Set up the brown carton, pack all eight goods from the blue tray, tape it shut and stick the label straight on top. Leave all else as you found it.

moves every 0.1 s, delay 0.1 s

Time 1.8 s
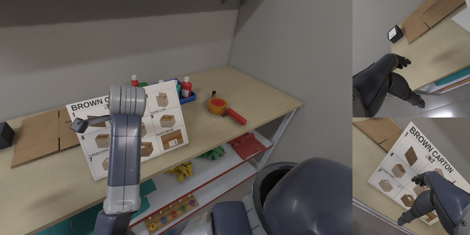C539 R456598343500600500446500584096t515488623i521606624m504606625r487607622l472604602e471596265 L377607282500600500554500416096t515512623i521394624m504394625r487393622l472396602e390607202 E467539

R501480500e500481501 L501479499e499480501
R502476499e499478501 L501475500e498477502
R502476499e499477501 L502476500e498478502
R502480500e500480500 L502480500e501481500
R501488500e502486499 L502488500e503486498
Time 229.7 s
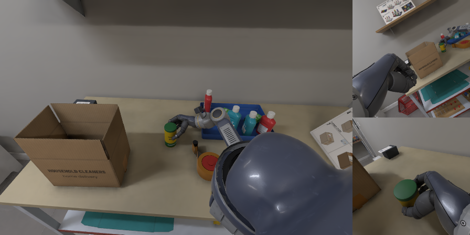C541 R493638385430563466455497589051t515513624i521578625m504578625r487574621l472573609e564620306 L374568233529586542485547413000t515459624i522449626m505451625r487449622l472447609e401582152 E455541

Rt500497500i500503500m500503500r500504500l500504500
Rt500496500i500504500m500504500r500505500l500505500
Rt500490500i500512500m500511500r500515500l500518499
Rt500490500i500512500m500512500r500516500l500518498
hold
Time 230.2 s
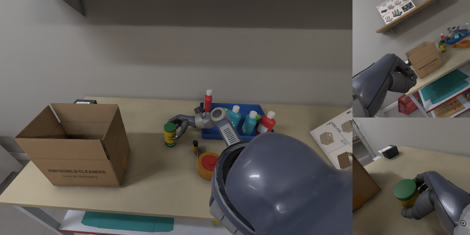C541 R493638385430563466455498589060t515508625i521583625m504583625r487579621l472580609e564620306 L374568233529586542485547413000t515459624i522449626m505451625r487449622l472447609e401582152 E455541

hold
R500499500500500499500
R500494500502499493500e508491506
R500489499504499488500t500501500e512486510
R500487499505499485500
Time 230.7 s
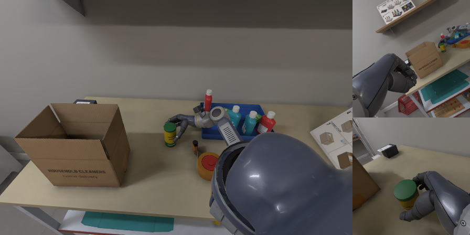C541 R493638385431564466455498589079t514499624i521593625m504594625r487594621l472595607e566618307 L374568233529586542485547413000t515459624i522449626m505451625r487449622l472447609e401582152 E455541

R499488499505498485500
R498488499504498485500
R499488500504499485500
R499488500505499485500
R499487499505498485500
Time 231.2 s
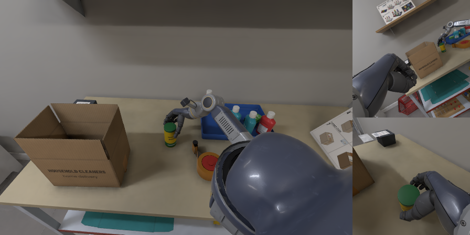C541 R493631385455585472453505588079t515500625i521593625m504594625r487594621l472596607e571609314 L374569233529586542485547413000t515459624i522449626m505451625r487449622l472447609e401583152 E455541

R499487499505498485500
R498488499505498485500e502476520
R498489499505498485500
R499490499504499486500
R500493499503499491500
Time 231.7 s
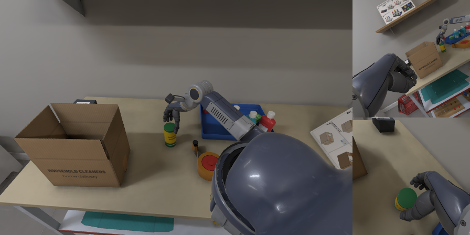C541 R493626385480596478452509587079t515500625i521593625m504594625r487594621l472596607e572597324 L374568233529586542485547413000t515459624i522449626m505451625r487449622l472447609e401582152 E455541

hold
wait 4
R500500499
hold
R500500499 Li500502499
hold
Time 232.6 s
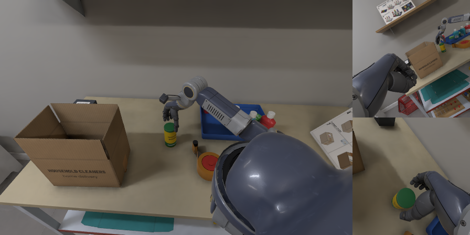C541 R493624385491598481452512587079t515500625i521593625m504594625r487594621l472596607e571594327 L374568233529586542485547413000t515459623i522449625m505451625r487449622l472447609e401582152 E455541

hold
R499507498497498501500 Lt500498499
R497515498494496503500t500503500i500497500m500496500r500497500l500497501
R498517498495496502500t501505501m500499500
R500513499t501516501i500492501m500496500r500494500l500495502
R501507499t500505500i500494500m500493500r500493500l500491501
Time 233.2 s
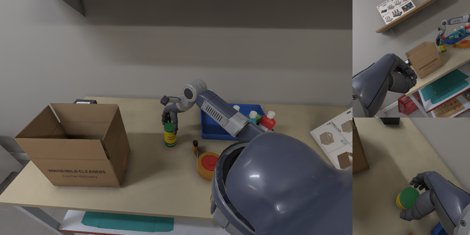C541 R492629384489596475448516584074t515502625i521591625m504591625r487592621l472593608e570597327 L374568233529586542485547413000t515459623i522449625m505451625r487449622l472447609e401582152 E455541

Rt500506499i500489500m500488500r500487500l500489501
Rt500492499i500490500m500488500l500495500 Lt501497500i499503499
Rt500510499i500495500m500497500r500496500l500498500
Rt501528495i499489498m500495498r500498500l500497500
Rt503543489i499482496m500492497
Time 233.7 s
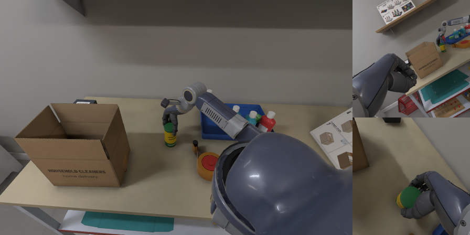C541 R492631384489596475448516584055t515509625i521578626m504579626r487578621l473583609e570598326 L374568233529586542485547413000t515459624i521449625m505451625r487449622l472447609e401582152 E455541

Rt503535490i499479495m500488497
R501499500t503534490i499475494m500484496r500496500l500495500
R501493500t503531492i499476495m501484497
R501483500t502528493i500480496m501485497e502490505
R500469499t501524495i500484498m501490499e503482509
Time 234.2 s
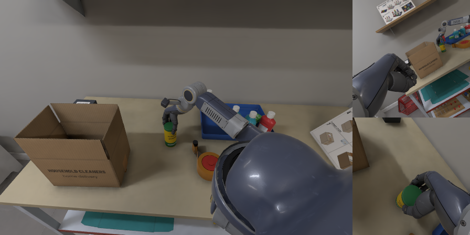C541 R492630384489596475448516584049t515517624i521580625m503581625r487574621l473576609e570597326 L374568233529586542485547413000t515459624i521449625m505451625r487449622l472447609e401582152 E455541

R500456499500501500500t501519496i499486498m501491498e501477513
R494446498501502499500t500515498i499488499m500492499e496471518 Lt500497499
R487441497501503497500t500513498i499489499e490464523
R480441495501504497500t500513498i499488498m501491498e484460525
R474443494502503498500m501491498e479460524
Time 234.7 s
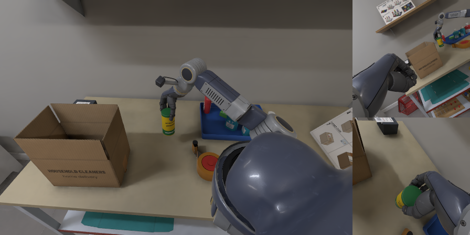C541 R489607384491597476450516585050t515515624i521579626m503581626r487574621l473575609e568583335 L374568233529586542485547413000t515458624i521449625m505450625r487449622l472447609e401583152 E455541

R469445493502502499500t501516498i499488498e472461523
R466447492502502499500t501519497i499488498e469461520
R464450490503501500500t501521497i499487498e467462517
R461453489503501501500e464466513
R457457487504500502500m501491498e461469510 Li500503499
